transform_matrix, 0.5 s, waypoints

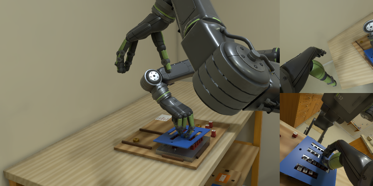R 424 -13 80, -9 1 -100, -97 21 9, 7, tips 15 35 124, 24 57 125, 6 57 125, -10 43 55, -22 42 51. L 442 255 369, 0 0 -100, -100 0 0, 96, tips 15 12 123, 21 -106 124, 4 -106 125, -13 -107 122, -28 -104 102. Base. Camera 147 936 515, 40 -87 -27, -91 -41 -5
right matrix: -0.214 -0.973 -0.090 0.424 -0.977 0.214 0.009 -0.013 0.011 0.090 -0.996 0.080; gripper: 0.007; thumb: 0.015 0.035 0.124; index: 0.024 0.057 0.125; middle: 0.006 0.057 0.125; ring: -0.010 0.043 0.055; little: -0.022 0.042 0.051
left matrix: 0.000 -1.000 -0.004 0.442 -1.000 0.000 0.000 0.255 0.000 0.004 -1.000 0.369; gripper: 0.096; thumb: 0.015 0.012 0.123; index: 0.021 -0.106 0.124; middle: 0.004 -0.106 0.125; ring: -0.013 -0.107 0.122; little: -0.028 -0.104 0.102
base: 0.000 0.000 0.000

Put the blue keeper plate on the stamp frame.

right matrix: -0.120 -0.989 -0.090 0.419 -0.993 0.120 0.002 -0.009 0.009 0.090 -0.996 0.074; gripper: 0.000; thumb: 0.017 0.055 0.116; index: 0.022 0.047 0.121; middle: 0.005 0.049 0.121; ring: -0.010 0.044 0.055; little: -0.021 0.041 0.051
left matrix: 0.000 -1.000 -0.004 0.443 -1.000 0.000 0.003 0.254 -0.003 0.004 -1.000 0.369
base: -0.001 0.000 0.000
